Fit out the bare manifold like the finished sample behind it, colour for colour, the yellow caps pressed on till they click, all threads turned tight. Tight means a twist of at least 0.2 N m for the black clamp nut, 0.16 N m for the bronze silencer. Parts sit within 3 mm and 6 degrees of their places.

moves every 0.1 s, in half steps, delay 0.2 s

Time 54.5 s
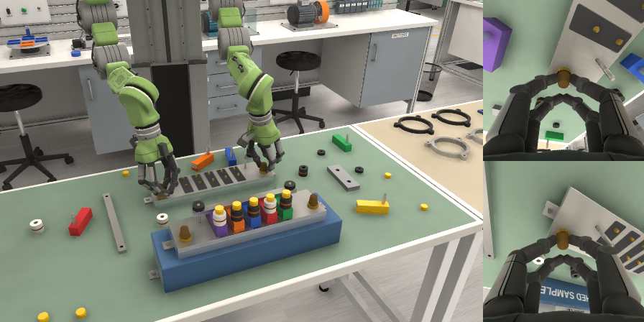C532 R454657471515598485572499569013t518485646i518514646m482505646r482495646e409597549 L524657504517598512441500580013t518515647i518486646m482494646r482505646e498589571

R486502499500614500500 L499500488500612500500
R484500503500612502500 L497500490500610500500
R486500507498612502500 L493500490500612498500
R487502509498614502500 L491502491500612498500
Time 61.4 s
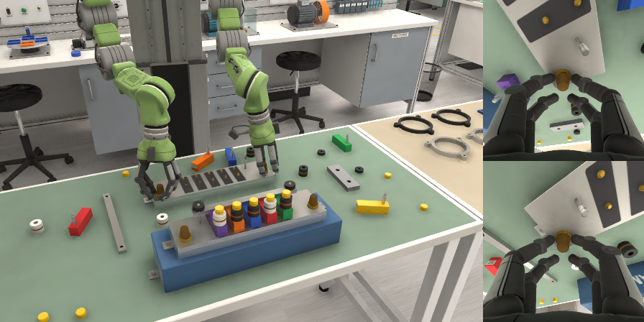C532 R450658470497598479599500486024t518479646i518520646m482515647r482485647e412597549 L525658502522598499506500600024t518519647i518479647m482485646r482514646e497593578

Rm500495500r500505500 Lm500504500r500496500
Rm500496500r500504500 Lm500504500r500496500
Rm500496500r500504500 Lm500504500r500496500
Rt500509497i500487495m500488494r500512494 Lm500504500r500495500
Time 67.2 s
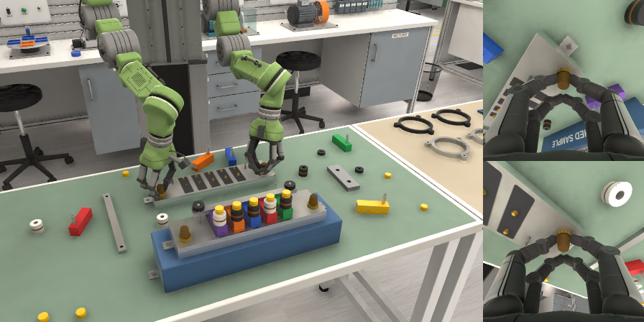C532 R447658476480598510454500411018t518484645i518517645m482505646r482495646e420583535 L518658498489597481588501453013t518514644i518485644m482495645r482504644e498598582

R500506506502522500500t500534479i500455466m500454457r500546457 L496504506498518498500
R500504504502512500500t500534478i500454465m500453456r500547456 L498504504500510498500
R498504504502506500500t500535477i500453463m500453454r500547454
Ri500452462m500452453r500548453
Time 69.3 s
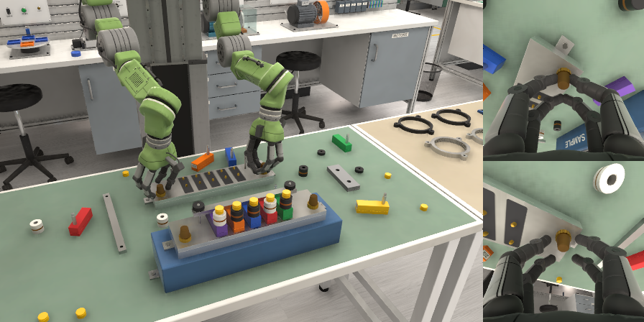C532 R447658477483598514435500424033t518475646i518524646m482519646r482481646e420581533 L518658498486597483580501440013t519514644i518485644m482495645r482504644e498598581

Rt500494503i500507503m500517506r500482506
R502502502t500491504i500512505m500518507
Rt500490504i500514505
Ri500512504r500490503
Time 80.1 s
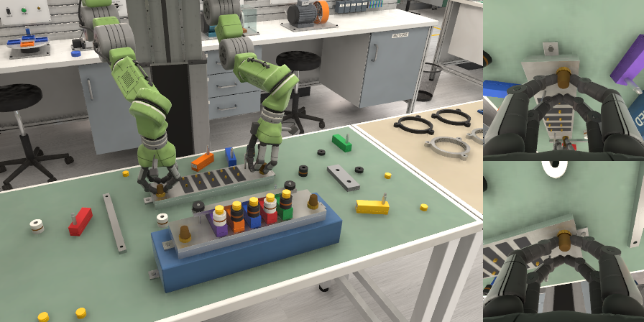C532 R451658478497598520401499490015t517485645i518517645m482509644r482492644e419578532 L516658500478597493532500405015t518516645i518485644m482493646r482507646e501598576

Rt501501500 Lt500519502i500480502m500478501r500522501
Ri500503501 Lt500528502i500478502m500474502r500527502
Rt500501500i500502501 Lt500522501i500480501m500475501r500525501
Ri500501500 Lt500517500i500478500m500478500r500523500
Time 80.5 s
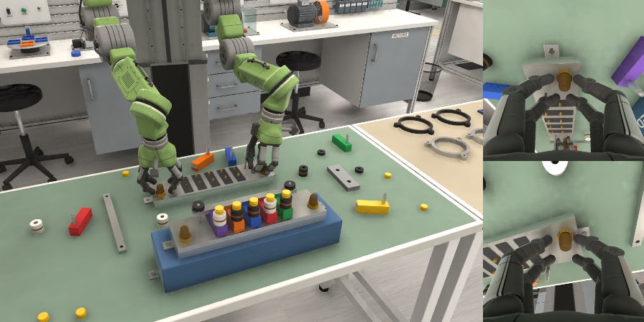C532 R451658478497598521400499490033t518476647i518525647m482522646r482478646e418578532 L517658501479598493531500405036t518526645i518474646m482483646r482516646e500599576

Lt500514500i500474498m500478499r500521499
Rt500502499 Li500475497m500481499r500516499
Ri500500501 Lt500505500i500488499m500490500
Lt500499500i500502501r500504500
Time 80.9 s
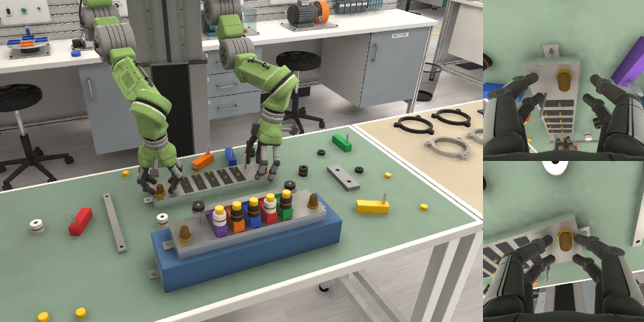C532 R451658478497598521400499490032t518476647i518525647m482523646r482478646e419578532 L517658501479598493531500405087t518551646i518448647m482455647r482545647e500599576

Li500510502
R498496502t500499500i500500501 L498492500
R498484502 L498478500
R498458502 L498454502
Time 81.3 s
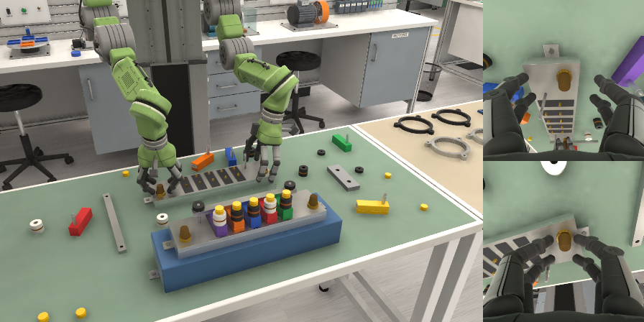C532 R451658478497598521400499490030t518478646i518523647m482523646r482478646e418578532 L517658501479598493531500405099t518555646i518440646m482445647r482554646e500599576

R498430502i500499499e495494508 L498426504
R486420507500494500500 L505426492502486498500
R465426517500482500500 L514450471504460496500
R442440524502472500500 L521478452505438492500
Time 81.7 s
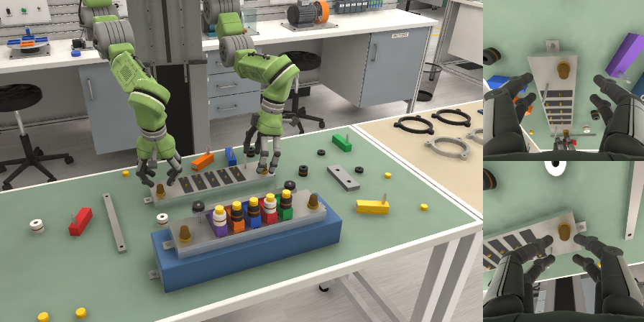C532 R451650478497598521400499490031t518477646i518524647m482523646r482478646e418576533 L516649500479598493531500405094t518554646i518445647m482445647r482554647e500595576

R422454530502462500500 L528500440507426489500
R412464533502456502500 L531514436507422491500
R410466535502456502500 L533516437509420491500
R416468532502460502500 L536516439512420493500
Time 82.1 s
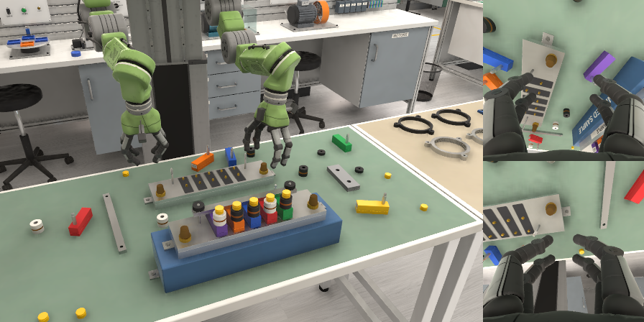C532 R440636483494598520404500471030t518477646i518523647m482523646r482477646e412573541 L521643491488599490567501426094t518554646i518445647m482445647r482554647e502591569

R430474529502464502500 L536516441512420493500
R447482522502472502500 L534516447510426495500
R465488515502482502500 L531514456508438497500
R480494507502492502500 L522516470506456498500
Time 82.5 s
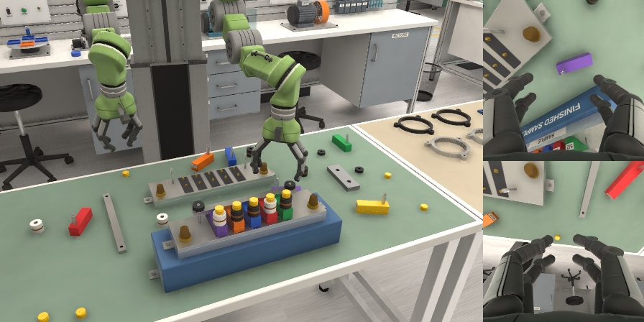C532 R422629490488598517417499444030t518477646i518523647m482523646r482477646e405575552 L529647477498600496597501477094t518554646i518445647m482445647r482554647e507586553

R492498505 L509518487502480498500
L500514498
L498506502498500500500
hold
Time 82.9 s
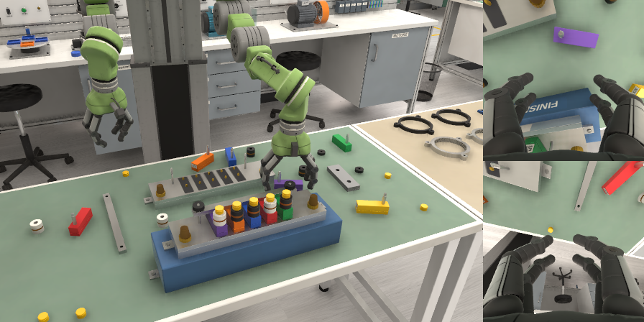C532 R417628491486598517422499437030t518477646i518523647m482523646r482477646e403576554 L534650470500600500600500510094t518554646i518445647m482445647r482554647e510582543

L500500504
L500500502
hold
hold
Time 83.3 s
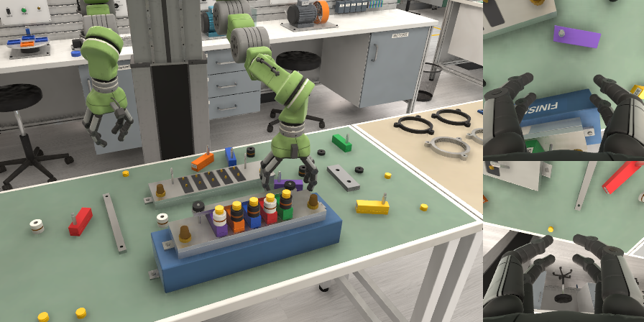C532 R417628491486598517422499438030t518477646i518523647m482523646r482477646e403576554 L534652470500600500599500510094t518554646i518445647m482445647r482554647e510582544

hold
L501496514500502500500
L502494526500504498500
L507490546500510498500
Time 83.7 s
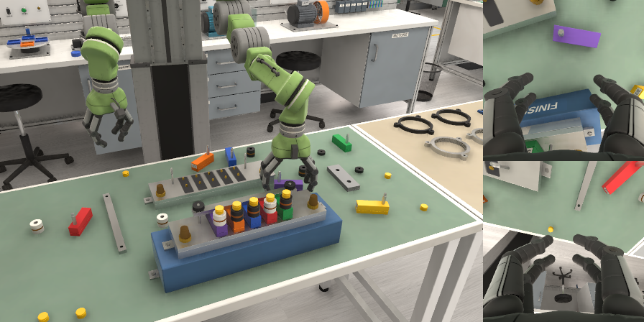C532 R417628491486597517422499438030t518477646i518523647m482523646r482477646e403576554 L534652470500600500599500510094t518554646i518445647m482445647r482554647e510582544

L510488559500514500500
L511492561500514500500
L508498550502510500500
L504506528502506500500
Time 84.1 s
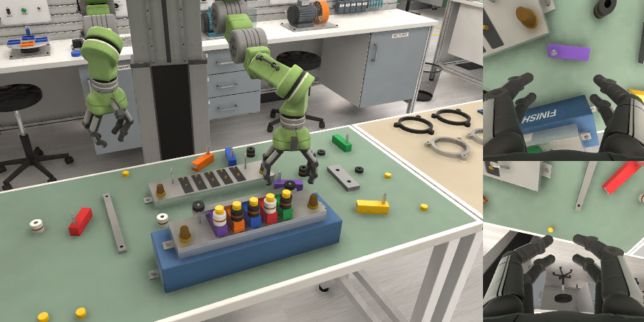C532 R417628491486597517422499438030t518477646i518523647m482523646r482477646e403576554 L536650479500600499600500503094t518554646i518445647m482445647r482554647e509585552

R498500500 L501512508
hold
L498504500
hold
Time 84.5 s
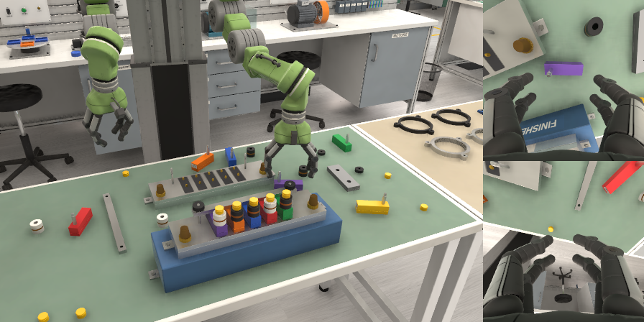C532 R417628491486597517422499438030t518477646i518523647m482523646r482477646e403576554 L537651486500600500600500498094t518554646i518445647m482445647r482554647e508587557

hold
hold
hold
hold
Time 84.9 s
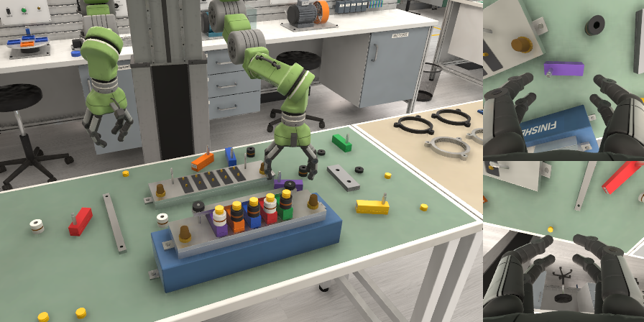C532 R417628491486598517422499438030t518477646i518523647m482523646r482477646e403576554 L537652485500600500600500498094t518554646i518445647m482445647r482554647e508587557

L500514502
L500530502500500502500
L500542504
L498548504
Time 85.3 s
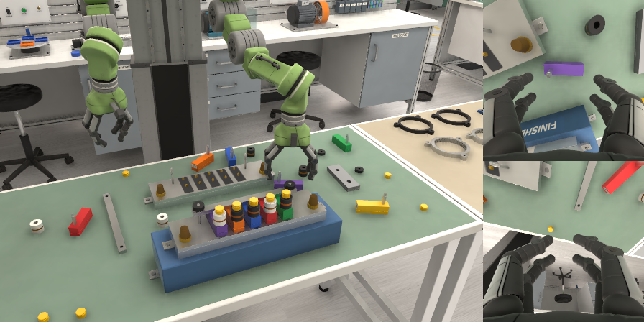C532 R417628491486598517422499438030t518477646i518523647m482523646r482477646e403576554 L537652485500600500600500498094t518554646i518445647m482445647r482554647e508588557

L498538502
L500524502
L498512502
L498504502
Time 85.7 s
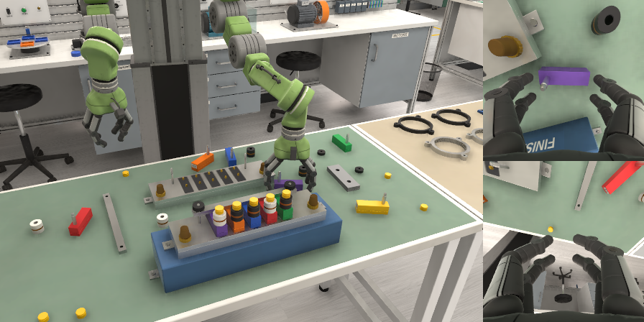C532 R417628491486598517422499438030t518477646i518523647m482523646r482477646e403576554 L537663486499600501600501498094t518554646i518445647m482445647r482554647e508591556

hold
hold
hold
Lt500493500i500510500
hold
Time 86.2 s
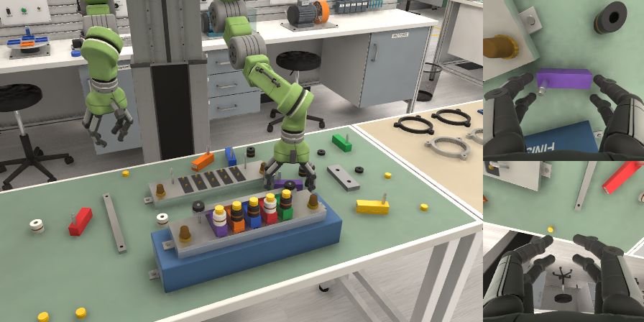C532 R417628491486598517422499438030t518477646i518523647m482523646r482477646e403576554 L537664486500600500600500498094t518554646i518445647m482445647r482554647e508591557

Li500510500
Li500506500
Li500505500
Lt500497500i500508499
Lt501494500i500509499
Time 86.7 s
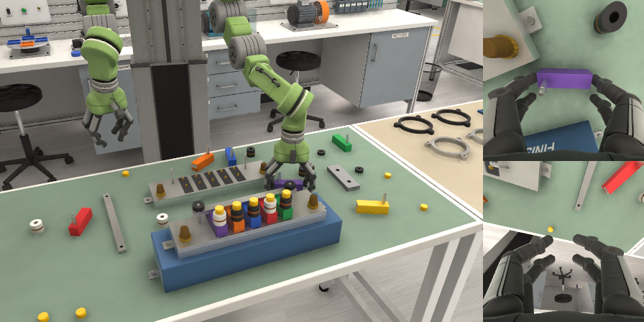C532 R417628491486598517422499438030t518477646i518523647m482523646r482477646e403576554 L537664486500600500600500498078t518548646i518455647m482445647r482554647e508591557

Lt501492499i500510499
Lt501490499i500510499
Lt500489499i500511499
Lt499489499i500513499
hold
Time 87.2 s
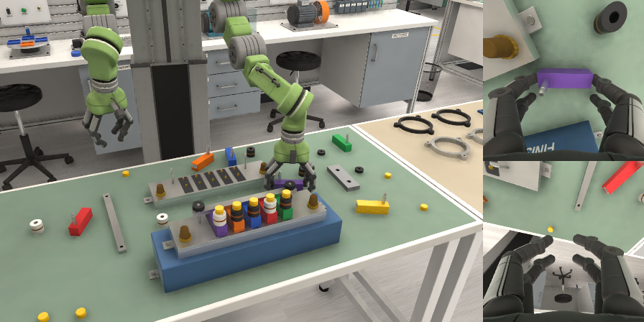C532 R417628491486597517422499438030t518477646i518523647m482523646r482477646e403576554 L537665486500600500600500498076t519547646i518456646m482445647r482554647e508591557

L500496500
L500482502
L496464502500498498500
Re502512496 L486438501500488498500
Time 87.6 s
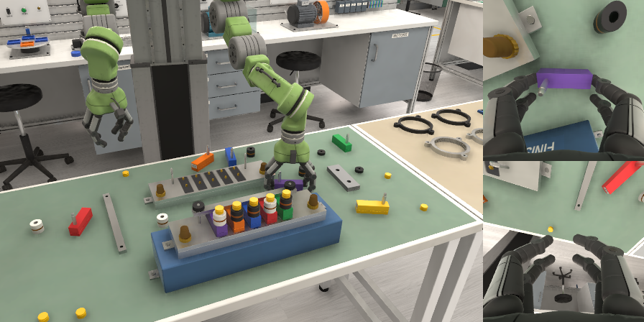C532 R417628491486597517422499438030t518477646i518523647m482523646r482477646e403576554 L537664486500600500600501498075t518546646i518455646m482445647r482554647e508591556

L470426500500474500500
L442446498500450500500
L416478498500428502500
L404496499500416502500
